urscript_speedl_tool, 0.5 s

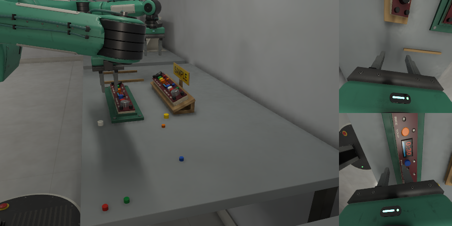R -222 303 1000, 0 100 1, 96 -1 28, 36. L -81 235 1371, 0 100 0, -98 0 -21, 60. Base. Camera 1179, 0 37 93, 100 0 0

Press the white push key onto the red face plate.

speedl(in_tool([-0.224, -0.068, 0.011, 0.00, 0.01, 0.01]), a=5) # right
rq_move(172) # right
speedl(in_tool([0.001, 0.000, 0.000, 0.00, 0.00, 0.00]), a=5) # left
rq_move(117) # left
set_base([0.000, 0.000, 0.000])
